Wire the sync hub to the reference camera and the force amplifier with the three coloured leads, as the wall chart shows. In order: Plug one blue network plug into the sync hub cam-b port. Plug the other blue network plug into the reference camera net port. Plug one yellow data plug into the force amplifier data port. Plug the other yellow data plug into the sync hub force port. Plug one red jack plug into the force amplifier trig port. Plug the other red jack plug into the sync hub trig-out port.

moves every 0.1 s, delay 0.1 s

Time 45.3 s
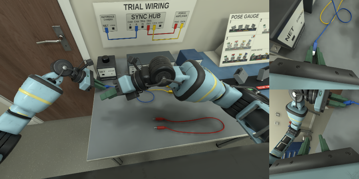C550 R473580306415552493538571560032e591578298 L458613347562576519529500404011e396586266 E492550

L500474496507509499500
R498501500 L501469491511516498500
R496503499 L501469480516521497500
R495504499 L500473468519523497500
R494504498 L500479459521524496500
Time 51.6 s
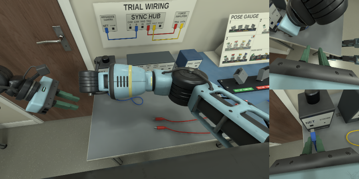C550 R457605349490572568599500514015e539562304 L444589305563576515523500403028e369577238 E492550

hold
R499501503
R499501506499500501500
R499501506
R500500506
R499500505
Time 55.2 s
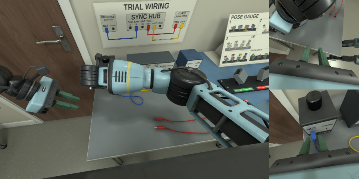C550 R457604354489573567599501514028e538562304 L444589305563576515523500403028e369577238 E492550

R502474476500493500500
R503472475500490500500
R502474475499489500500
R501480481499491500500
R500486487500493499500
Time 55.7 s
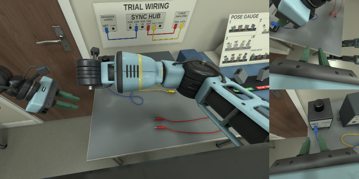C550 R458590342479573565596502529028e545557307 L444589305563576515523500403028e369577238 E492550

R500492492500496499500
R500495496500498500500
R500498498
hold
hold
hold
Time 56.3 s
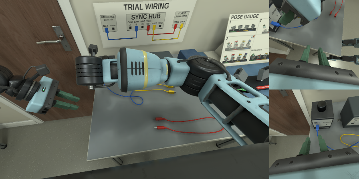C550 R458587338476573564594501534028e547555308 L444589305563576515523500403028e369577238 E492550

B500497500
B500491500
B500485500
B500480500
B500475500
B500471500
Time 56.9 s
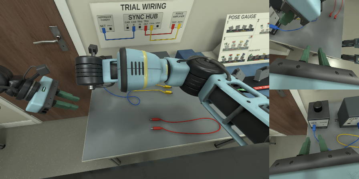C550 R458587338476573564594501534028e547555308 L444589305563576515523500403028e369577238 E492550

B500467500
B500465500
B500464500
B500464500
B500465500
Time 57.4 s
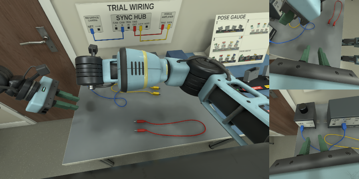C550 R458587338476573564594501534028e547555308 L444589305563576515523500403028e369577238 E492550

B500468500
B500471500
B500475500
B500479500
B500485500
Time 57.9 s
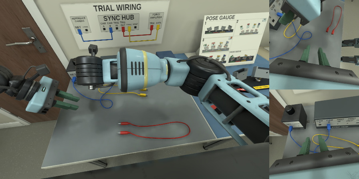C550 R458587338476573564594501534028e547555308 L444589305563576515523500403028e369577238 E492550

B500491500
hold
hold
hold
hold
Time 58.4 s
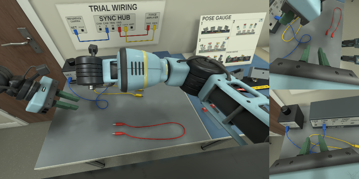C550 R458587338476573564594501534028e547555308 L444589305563576515523500403028e369577238 E492550

hold
hold
B500496500
B501490500
B501483500
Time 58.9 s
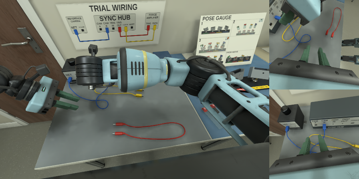C550 R458587339476573564594501534028e548555308 L444589305563576515523500403028e369577238 E492550

B501477500
B502472500
B502468500
B502466500
B502466500
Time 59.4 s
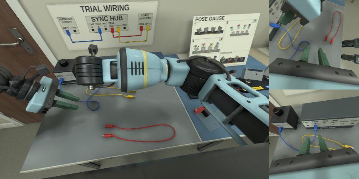C550 R458587339476573564594501534028e548555308 L444589305563576515523500403028e369577238 E492550

B502466500
B502468501
B502471501
B502476500
B501482500
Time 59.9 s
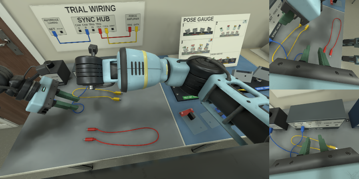C550 R458587338476573564594501534028e547555308 L444589305563576515523500403028e368577238 E492550

B500488500
B500494500
hold
hold
hold
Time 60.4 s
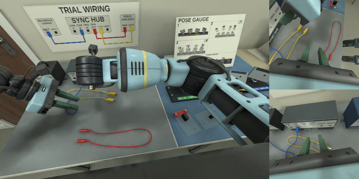C550 R458587338476573564594501534028e547555308 L444589305563576515523500403028e369577238 E492550

hold
hold
R503502498499496499518 L503496501497499498504
R505505495498491498500 L506491502493498496500
R508508493497485497500 L511486503489496494500
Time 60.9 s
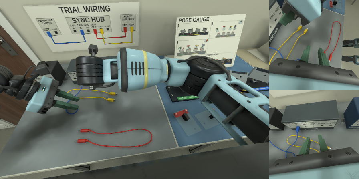C550 R458587338475573563593501536033e548555308 L445589305564576514523498403031e369577238 E492550

R510510491496480496500 L514483503485495492500
R513511488496475496500 L517479504480494490500
R514512486496472497500 L518476505477494490500
R515514485496470498500 L519475505476494491500
R514514485497470498500 L519475505477495491500
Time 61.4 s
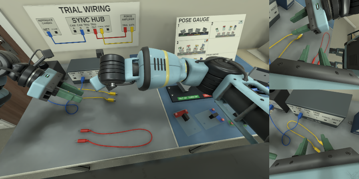C550 R464592333458579545572499569046e563557309 L452578307575567498529465411032e375577249 E492550

R513515486499469500500 L517477504479496492500
R511517487500470502500 L513481504482497495500
R509517490500473503500 L509487503487498497500
R506515493501478503500 L506491502491498497500
R503514495501485502500 L503495501495499498500
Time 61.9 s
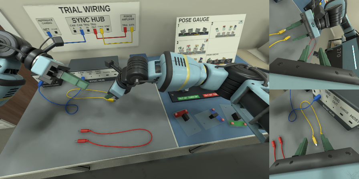C550 R470600326440578516526500597046e579561307 L460567309583554482528433431032e382575260 E492550

R501511497500491501500 L502496500498500499500
R501508499
R501505500500498500500
hold
hold
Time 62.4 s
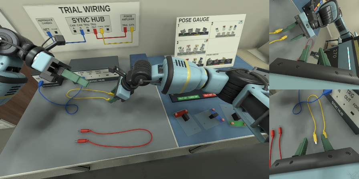C550 R471605324436577506510500599046e582564306 L461566309584551480528429435032e383575261 E492550

hold
R500504500500501500480
R500509500
R501513500500501500500
R501514500500501500500
R500513500
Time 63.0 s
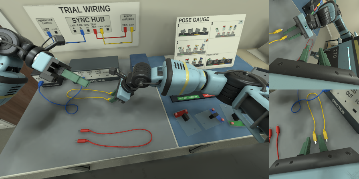C550 R471609324436577507511500599026e582566305 L461566309584551480528429435032e383575261 E492550

R500510500
R500506500
R500503500e500498501
R500501500
hold
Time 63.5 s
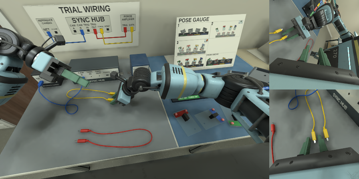C550 R472613324436577507512500599026e582568305 L461566309584551480528429435032e383575261 E492550

hold
R500500500500500500474
hold
hold
hold
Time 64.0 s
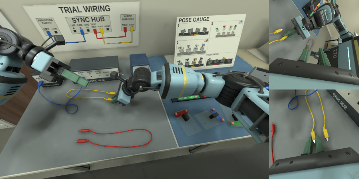C550 R472613324436577507512500599011e582567305 L461565309584551480528429435032e383575261 E492550

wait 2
R500492500501500500500 L501501500
R500483500503498501500 L502502500
R500472499509493502500 L504502500
R500465497515488504500 L505503500
R502458491521485505500 L506503499
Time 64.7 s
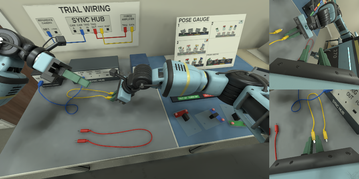C550 R472607324435575509507494600011e583565305 L462566309584551480528429435032e383575261 E492550

R504455485525483505500 L506504499
R506454479527482504500e520479498 L507504499
R507457476527483504500e519479497 L507504499
R506462478525486503500 L506504499
R505469482521489503500 L504504499
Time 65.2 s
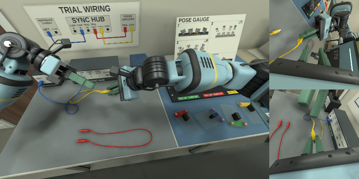C550 R474584316424562520481450585011e592555305 L465568309584551480528429435032e384577261 E492550

R503477487515492502500 L503502500
R502485491510495501500 L502501500
R502491495505498500500
R501495498502499500500 L501501500
R500498499
